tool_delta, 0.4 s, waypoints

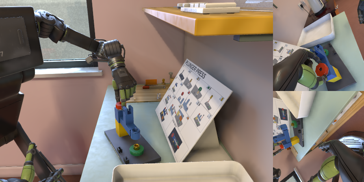R -269 402 498, 6 -17 98, 44 89 13, 96, tips 15 -12 123, 21 106 124, 4 106 125, -13 107 122, -28 104 102. L -65 353 760, 0 100 0, -46 0 89, 20, tips 21 -23 124, 23 -72 126, 7 -45 62, -10 -42 56, -22 -41 51. Base. Camera 504, -1 37 93, 100 3 0

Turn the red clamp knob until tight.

R499500500 L506501500500501497507t501506500i501494500m500500500r500501500l500500500 B500500500
